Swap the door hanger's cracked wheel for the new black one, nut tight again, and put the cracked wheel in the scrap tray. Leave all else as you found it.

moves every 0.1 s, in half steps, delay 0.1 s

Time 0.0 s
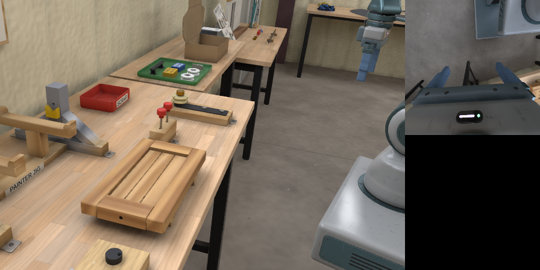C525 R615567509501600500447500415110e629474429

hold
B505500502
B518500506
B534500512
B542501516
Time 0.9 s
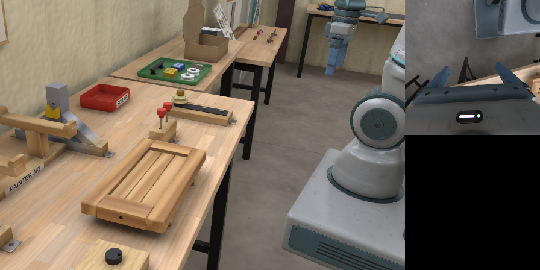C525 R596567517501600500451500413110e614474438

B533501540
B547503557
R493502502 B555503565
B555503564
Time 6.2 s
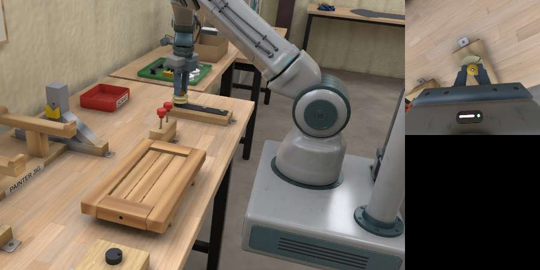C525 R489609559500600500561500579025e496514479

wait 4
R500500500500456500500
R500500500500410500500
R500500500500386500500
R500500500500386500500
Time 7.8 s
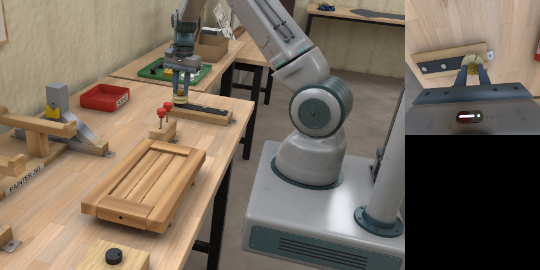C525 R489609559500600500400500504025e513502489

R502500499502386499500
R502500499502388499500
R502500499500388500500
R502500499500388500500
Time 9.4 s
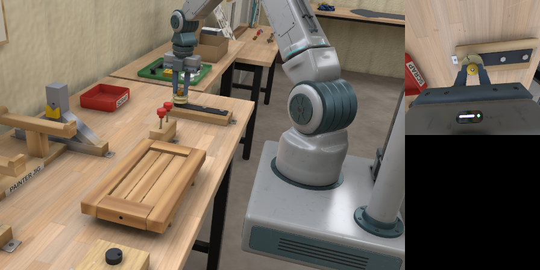C525 R489609559500600500600500492025e537498505

R501500502502386499500
R501500502502394499500
R501500502500432500500
R500500500500472500500
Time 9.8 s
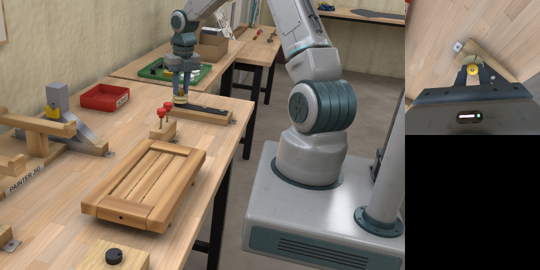C525 R489609559500600500581501558025e543500509

hold
hold
R500500500502502499510
hold
hold
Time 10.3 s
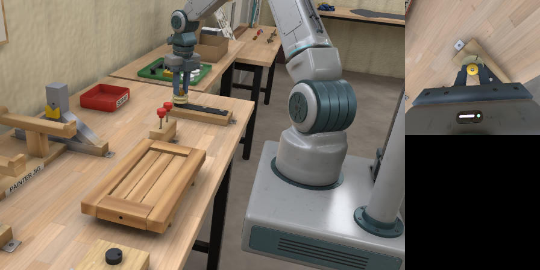C525 R489609559500600500581500558025e543499509

hold
R500500500500508500500
R500500500500546500500
R500500500500590500500
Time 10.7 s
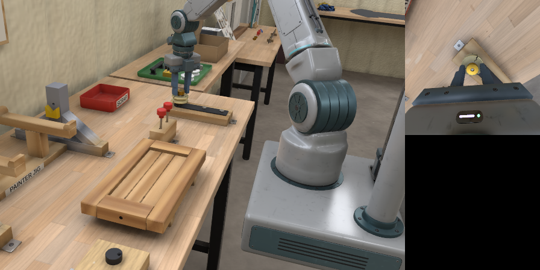C525 R489609559500600500584500554035e542499509

R497500500500614500500
R500500500500618500500
R500498500500618500500
R500498500501618502500
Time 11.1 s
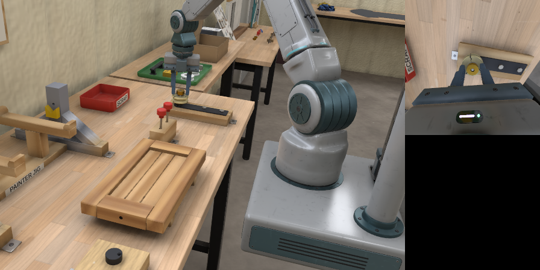C525 R489609559500600500595500469035e536498504

R500498500501618502500
R500500500498618501500
R500500500498618501500
R500502500500618500500
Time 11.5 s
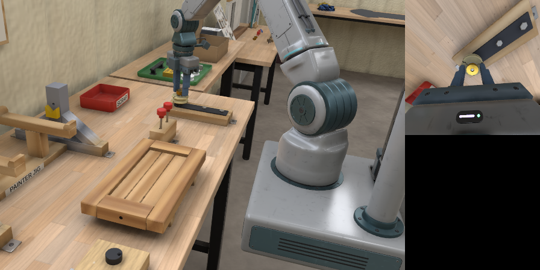C525 R489609559500600500541500409035e530498500

R500500500500618500500
R500500500500618500500
R500500500500618500500
R500500497500618500500
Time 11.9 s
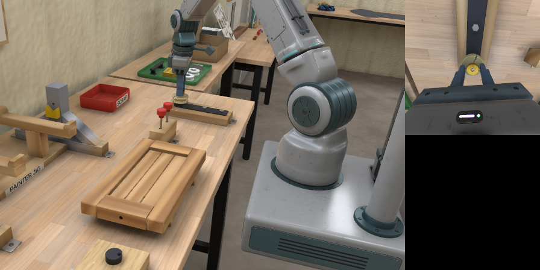C525 R489609559500600500469500405035e524499496

R499500498498618501500
R500500500498618501500
R501500502500618500500
R500500500500618500500
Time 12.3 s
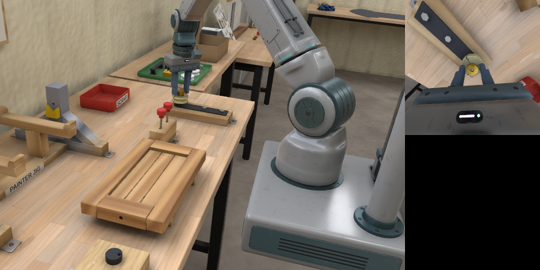C525 R489609559500600500409500459035e518500492

R499500498500618500500
R500500500500620500500
R500500500500620500500e461518476
R500500500500618500500
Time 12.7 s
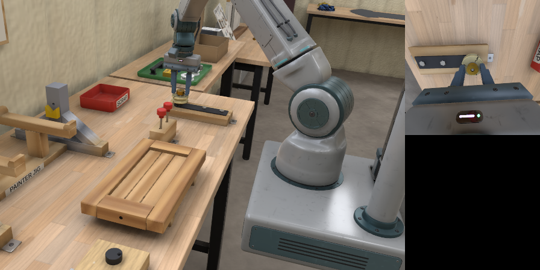C525 R489609559500600500409500541035e511503487

R500500500500618500500
R500500500501618502500
R500500500501618502500
R500500500498618501500
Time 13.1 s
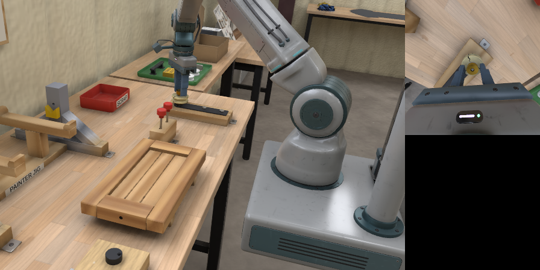C525 R489609559500600500479500598035e504507483

R500500500498618501500
R500500500500618500500
R500500500500618500500e463532479
R500500500500610500500
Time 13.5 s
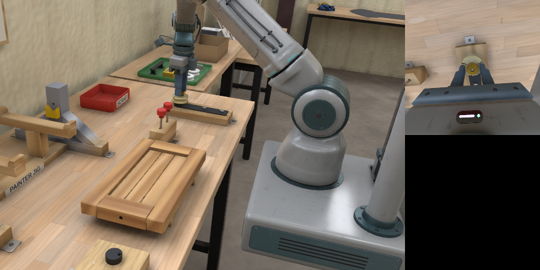C525 R489609559500600500559500581035e497513480

R500500500500572500500
hold
hold
R500500500500500500465
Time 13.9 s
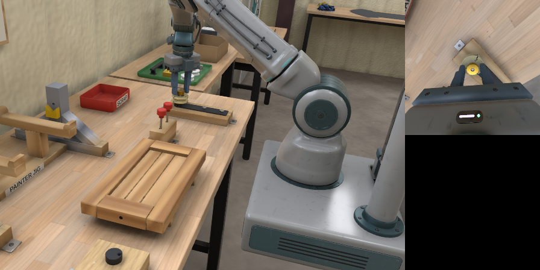C525 R489609559500600500581500558035e495515478

hold
R500500500
hold
R500500500500492500500
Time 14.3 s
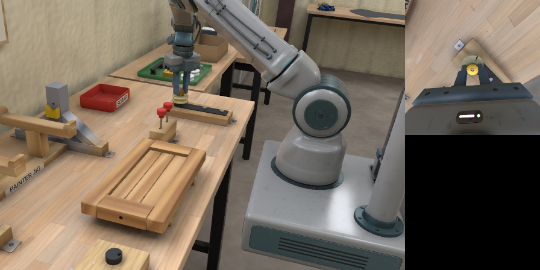C525 R489609559500600500581500558025e495515478

R500500500500454500500
R500500500500410500500
R500500500500386500500
R500500500500382500500
